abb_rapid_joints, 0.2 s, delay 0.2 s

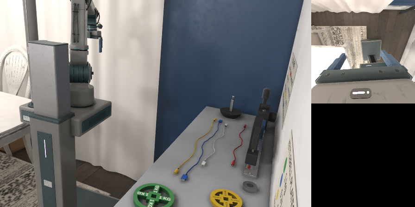R joints -31 5 -7 107 0 69 24, 432 143 361, 0 0 -100, 0 -100 0, 110. Torso joints 567. Base. Camera -1010 -794 599, 90 30 -33, 34 -94 6
MoveAbsJ [-31.2,4.7,-7.2,107.0,-0.4,68.5,24.2], vmax, fine, tool0;
g_MoveTo 110.0;
Set_torso [566.9];
Set_base [0.0,0.0,0.0];

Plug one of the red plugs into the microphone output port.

MoveAbsJ [-31.0,4.8,-7.3,106.9,-0.3,68.6,23.9], vmax, fine, tool0;
Set_base [42.7,-3.0,-8.2];
